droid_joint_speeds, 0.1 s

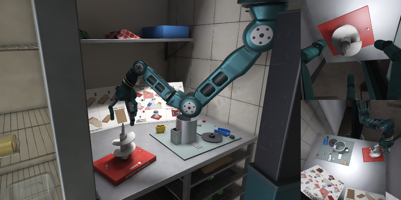R joints -51 33 96 13 -90 164, 378 414 248, 1 1 -100, -31 -95 -1, 112, tips 0 -65 153, 55 32 153, -55 32 153. Torso joints 793. Base. Camera -501 546 601, 92 -26 -29, -27 -96 -1

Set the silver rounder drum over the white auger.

[0.29, -0.15, 0.33, 0.18, -0.26, -0.22, 0.03, 0.000, -0.033, 0.000, 0.036, 0.019, -0.004, -0.036, 0.019, 0.001, 0.000, 0.000, 0.000, 0.00]
